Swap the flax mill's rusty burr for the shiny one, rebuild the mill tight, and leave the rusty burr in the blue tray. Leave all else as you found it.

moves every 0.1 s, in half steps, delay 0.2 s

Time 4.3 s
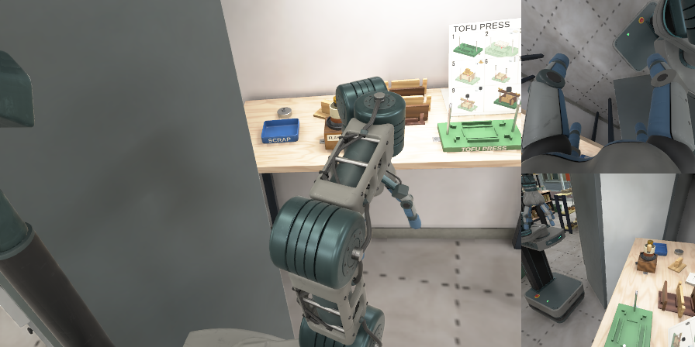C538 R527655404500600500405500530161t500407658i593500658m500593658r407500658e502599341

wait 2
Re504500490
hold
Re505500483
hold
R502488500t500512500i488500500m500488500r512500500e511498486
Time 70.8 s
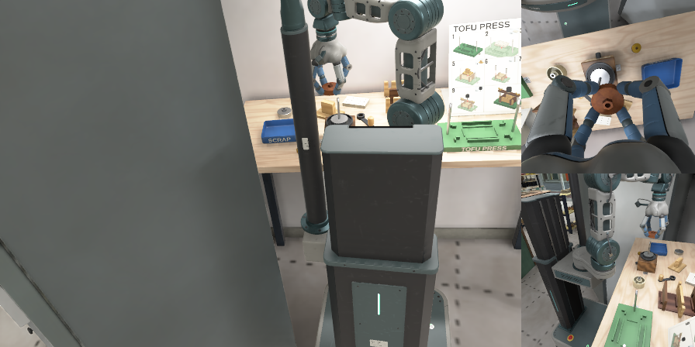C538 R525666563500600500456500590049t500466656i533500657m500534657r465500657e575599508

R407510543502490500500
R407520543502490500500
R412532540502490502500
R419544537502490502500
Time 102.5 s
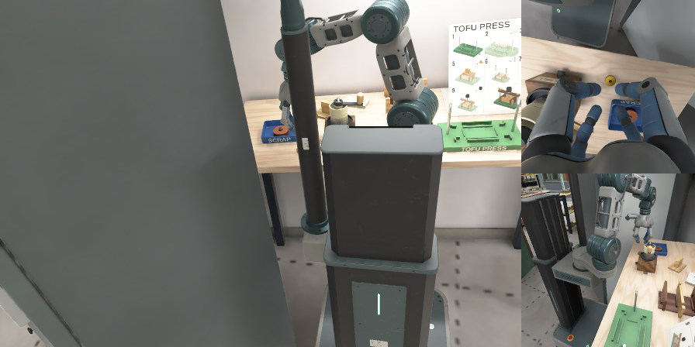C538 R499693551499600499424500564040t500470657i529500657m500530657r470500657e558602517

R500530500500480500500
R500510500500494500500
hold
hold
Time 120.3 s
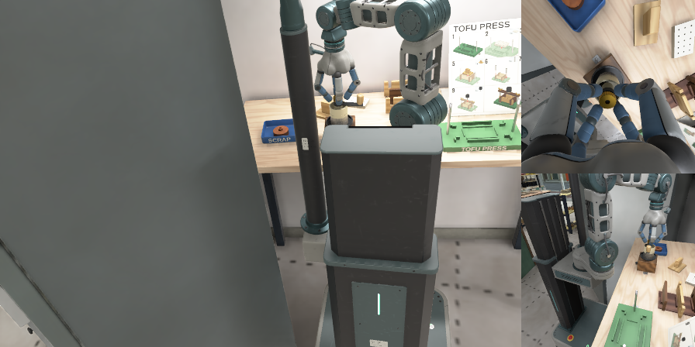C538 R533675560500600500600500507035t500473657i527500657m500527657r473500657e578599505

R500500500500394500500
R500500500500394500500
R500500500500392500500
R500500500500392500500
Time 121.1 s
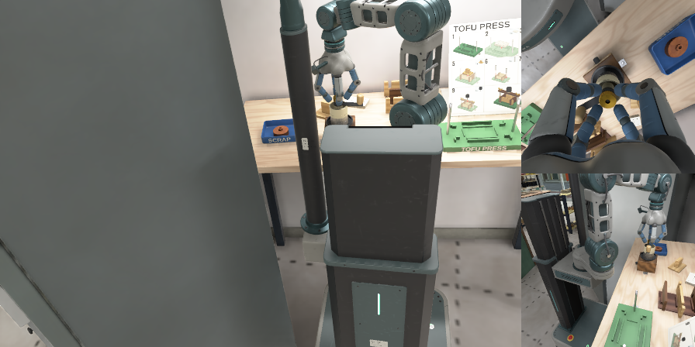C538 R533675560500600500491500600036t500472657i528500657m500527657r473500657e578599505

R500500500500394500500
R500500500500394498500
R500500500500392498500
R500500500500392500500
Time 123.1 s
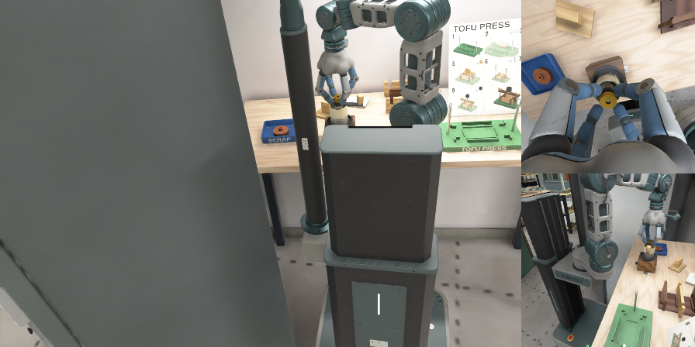C538 R533675560500600500535500406036t500472657i528500657m500527657r473500657e578599505

hold
R500498500500504500500t500504500i495500500m500495500
R500498500500528500500t500504500i495500500m500495500r504500500
R500500500500556500500t500504501i499500500m500499500
R500500500500582500500t500502499i495500498m500494498r504500499
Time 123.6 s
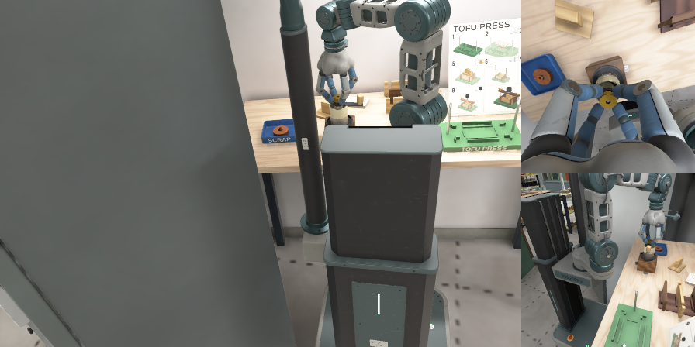C538 R533675560500600500534500406029t500476657i524500658m500524658r476500657e578599505

R500500500500600500500t500509495i483500492m500483492r515500493
R500500500500606500500t500516491i473500485m500473485r525500486
R500500500500608500500t500518490i471500483m500471482r528500483
R500498500500608500500t500517491
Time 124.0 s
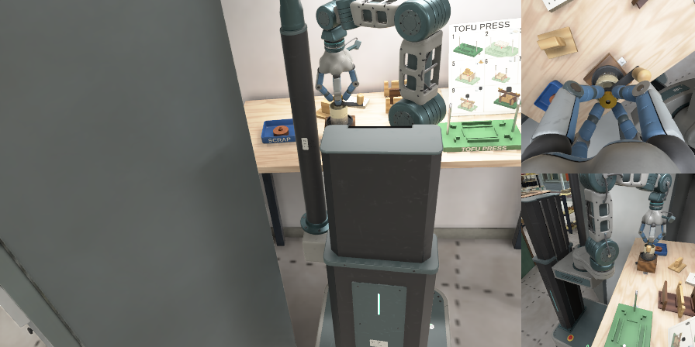C538 R533675560500600500479500402025t500478657i521500657m500522658r478500657e578599505

R500498500500608500500
R500498500500606500500
R500498500500608500500
R500498502500608500500
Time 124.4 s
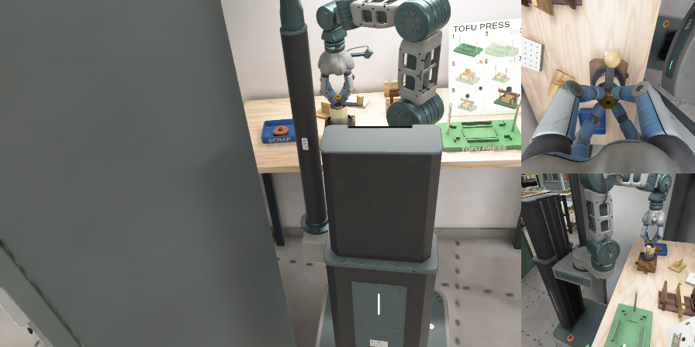C538 R533675560500600500416500446023t500479656i521500657m500521657r479500656e578599505

R500498502500608500500
R500498500500608500500e505500505
R500498500500608500500
R500498500500606500500
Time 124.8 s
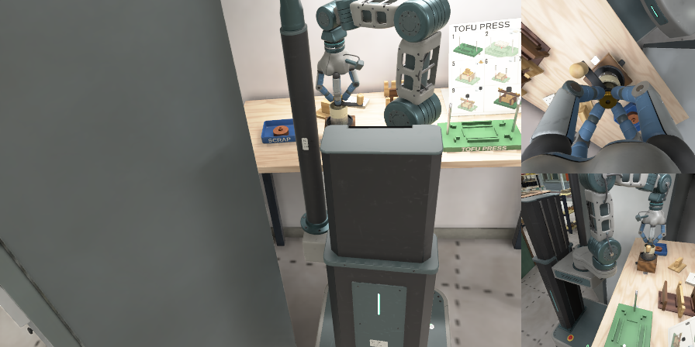C538 R533675560500600500403500522023t500479656i521500657m500521657r479500656e578599505

R500498502500606500500
R502498500500608500500
R502498500500608502500
R500498500500608500500
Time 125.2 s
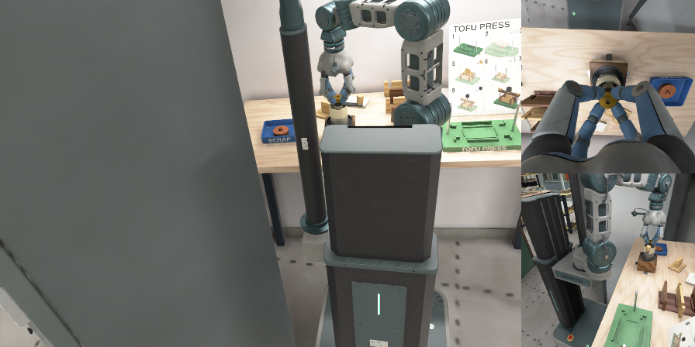C538 R532675560500600500447500585023t500479656i521500657m500521657r479500656e578599505

R500498500500608500500
R500498500500608500500
R500498500500608500500
R500498500500606500500
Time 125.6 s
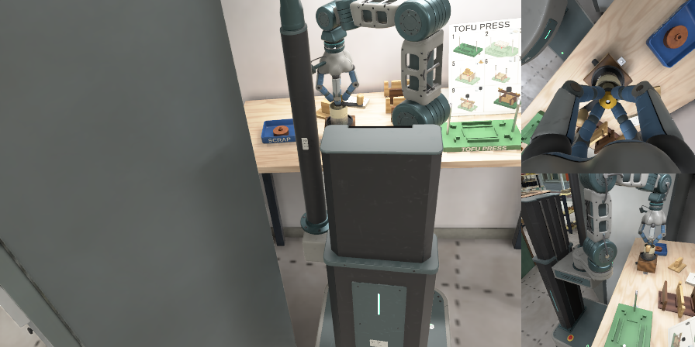C538 R532676560500600500524500597023t500479656i521500657m500521657r479500656e578599505

R502498500500606500500
R500498500500608500500
R500498500500608500500
R500498500500608500500
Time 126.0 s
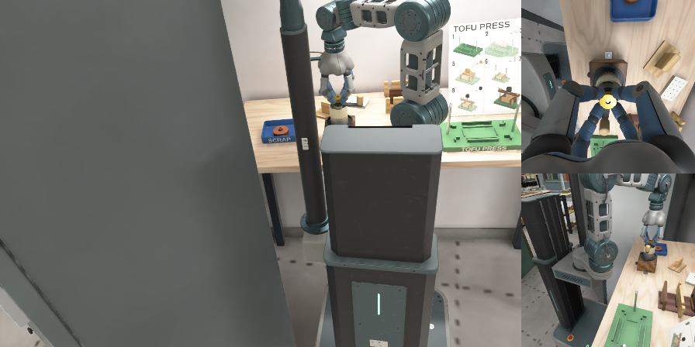C538 R533676560500600500586500552023t500479656i521500657m500521657r479500656e578599505

R500498500500606500500
R500498500500592500500
R500498500500572500500
R500498500500542500500
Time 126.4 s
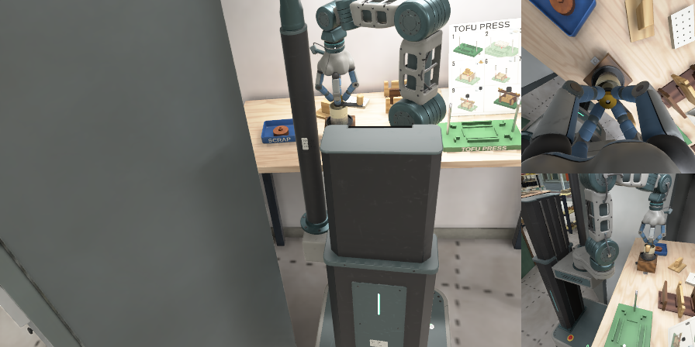C538 R533676560500600500597500475023t500479656i521500657m500521657r479500656e578599505

R500498500500516500500
Rt500514493i475500486m500475486r523500487
Rt500510495i480500489m500480490r518500490
Rt500508496i485500492m500485493r514500493
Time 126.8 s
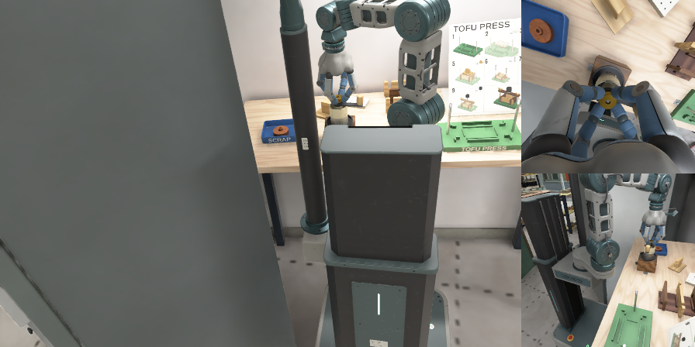C538 R533676560500600500583500443023t500479656i521500657m500521657r479500656e578599505

Rt500503499i495500498m500495498r505500498
Rt500499500i501500500m500501500r499500500
Rt500497500i503500500m500503500r497500500
R500500500500496500500t500496500i504500500m500503500r497500500
R500500500500472500500
R500500500500442500500t500499500i503500500m500503500
R500500500500416500500t500499500i503500500r498500500
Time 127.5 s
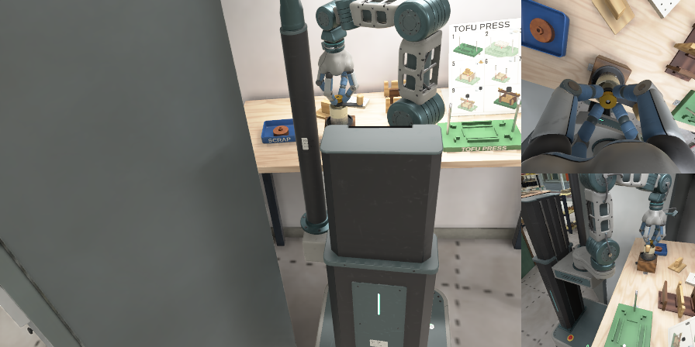C538 R533675560500600500585500447031t500475657i525500657m500525658r475500657e578599505

R500500500500402500500t500499501
R500500500500396500500t500498501m500501500
R500500500500394500500m500501500r499500501
R502500500500392500500
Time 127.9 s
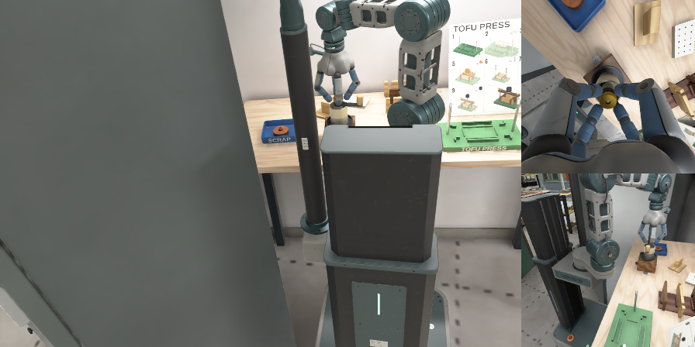C538 R532675560500600500600500507035t500473657i528500657m500527658r473500657e578599505

R502500500500392500500
R500500498500392500500
R500500498500392500500
R500500500500394500500
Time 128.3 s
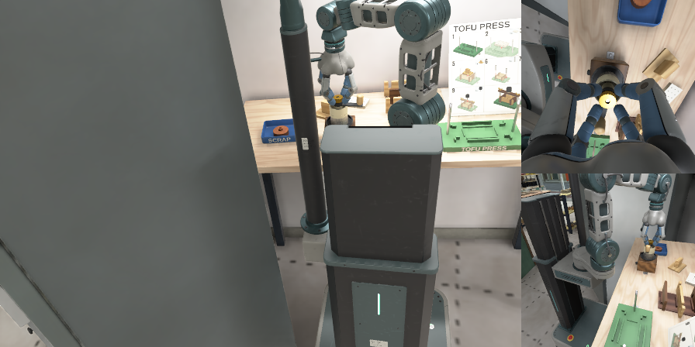C538 R533675560500600500565500576036t500472657i528500657m500528658r472500658e578599505

R500500500500394500500
R500500500500392500500
R500500500500392500500
R500500500500394498500
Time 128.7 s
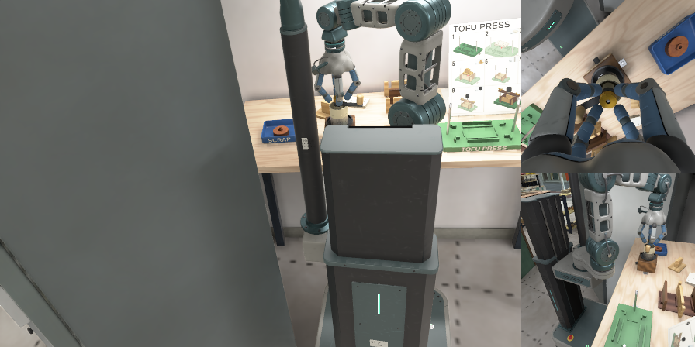C538 R533675560500600500492500600037t500472658i528500657m500528658r472500658e578599505

R500500500500394498500
R498498500500392500500
R500498500500392500500
R500500500500392500500
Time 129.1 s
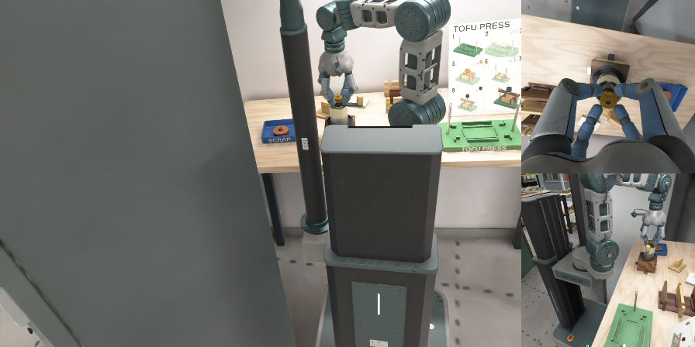C538 R533676560500600500423500564037t500472658i528500657m500528658r472500658e578599505

R500500500500392500500
R500500500500394500500
R500500500500394500500
R500500500500392500500
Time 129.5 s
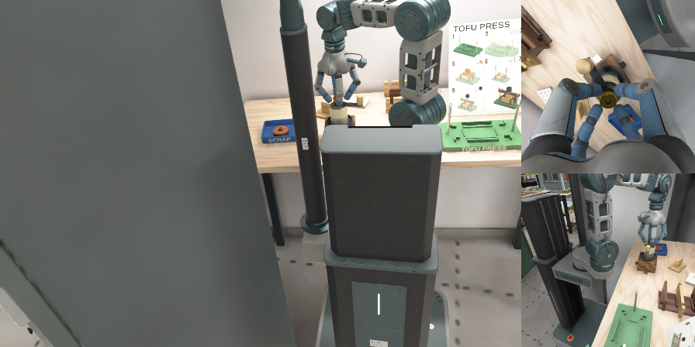C538 R533675560500600500400500490037t500472658i528500657m500528658r472500658e578599505

R500500500502392500500
R500500500502394500500
R500500500500394500500
R500500500500392500500
